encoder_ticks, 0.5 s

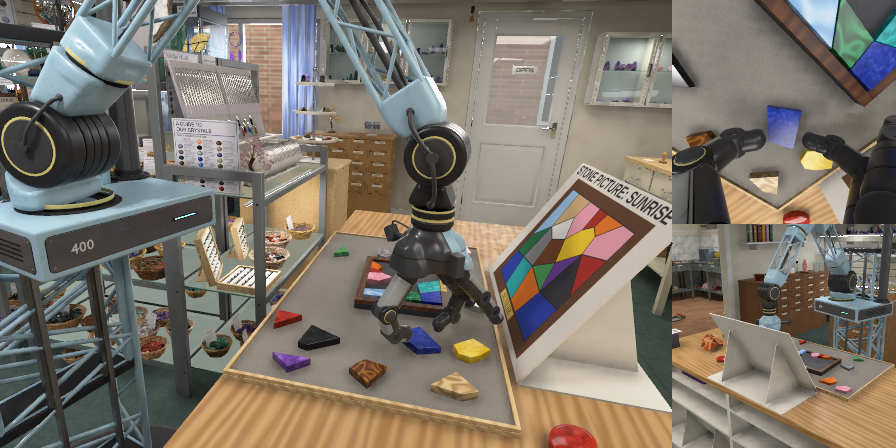R joints -20 36 -7 111 9 33 -48, 662 159 33, 1 2 -100, 58 82 2, 44, tips 0 -34 158, 30 125 157, 0 33 161, -30 124 157. Torso joints 527. Camera 797 -408 383, -44 85 -30, 88 47 4
1820,2453,1967,3308,2152,2425,1499,44,0,-34,158,30,125,157,0,33,161,-30,124,157,527

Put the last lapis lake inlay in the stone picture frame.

1821,2459,1968,3308,2153,2418,1499,44,0,-34,159,30,125,157,0,32,160,-30,124,157,527
